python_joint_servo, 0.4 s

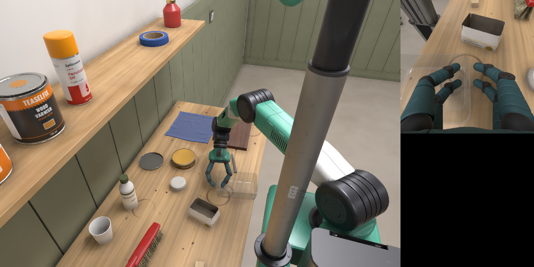R joints -44 78 65 24 80 -71, 308 381 43, -72 -14 -68, -19 98 0, 24, tips 18 -20 147, 18 19 147, -18 19 147, -18 -19 147. Torso joints 981. Camera -429 210 911, 74 25 -62, 31 -95 -1
arm.servo_j([-0.772, 1.366, 1.135, 0.418, 1.393, -1.232])
arm.gripper.move(0.024)
arm.move_thumb(0.018, -0.020, 0.147)
arm.move_index(0.018, 0.019, 0.147)
arm.move_middle(-0.018, 0.019, 0.147)
arm.move_ring(-0.018, -0.019, 0.147)
torso.move(0.981)

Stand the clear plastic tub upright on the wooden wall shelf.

arm.servo_j([-0.774, 1.371, 1.138, 0.419, 1.384, -1.234])
arm.gripper.move(0.017)
arm.move_thumb(0.018, -0.014, 0.147)
arm.move_index(0.018, 0.014, 0.147)
arm.move_middle(-0.018, 0.014, 0.147)
arm.move_ring(-0.018, -0.014, 0.147)
